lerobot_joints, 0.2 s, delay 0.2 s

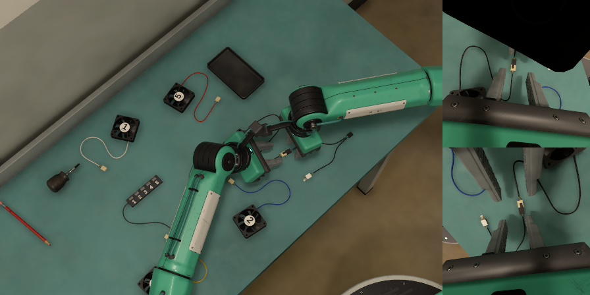R joints 90 6 -89 80 -89 87 -16, 593 98 52, -1 8 -100, 100 1 -1, 30. L joints 68 51 -68 100 110 -66 -50, 598 156 58, 1 -70 -71, -100 -1 -1, 34. Torso joints 497. Base. Camera 143 454 1489, 34 -13 -93, -44 -90 -4
{"right_j1.pos": 89.6, "right_j2.pos": 5.8, "right_j3.pos": -88.6, "right_j4.pos": 80.1, "right_j5.pos": -89.3, "right_j6.pos": 87.1, "right_j7.pos": -16.0, "right_grip.pos": 28, "left_j1.pos": 68.4, "left_j2.pos": 51.0, "left_j3.pos": -67.5, "left_j4.pos": 99.9, "left_j5.pos": 109.7, "left_j6.pos": -65.6, "left_j7.pos": -49.5, "left_grip.pos": 31, "t1.pos": 497.1, "forward.pos": 0.0, "left.pos": 0.0, "turn_left.pos": 0.0}

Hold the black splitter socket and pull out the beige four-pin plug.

{"right_j1.pos": 87.2, "right_j2.pos": 5.7, "right_j3.pos": -89.9, "right_j4.pos": 78.2, "right_j5.pos": -91.2, "right_j6.pos": 84.5, "right_j7.pos": -18.7, "right_grip.pos": 19, "left_j1.pos": 66.4, "left_j2.pos": 48.2, "left_j3.pos": -68.5, "left_j4.pos": 99.1, "left_j5.pos": 107.1, "left_j6.pos": -62.7, "left_j7.pos": -48.8, "left_grip.pos": 22, "t1.pos": 497.0, "forward.pos": 0.1, "left.pos": 0.1, "turn_left.pos": 0.0}
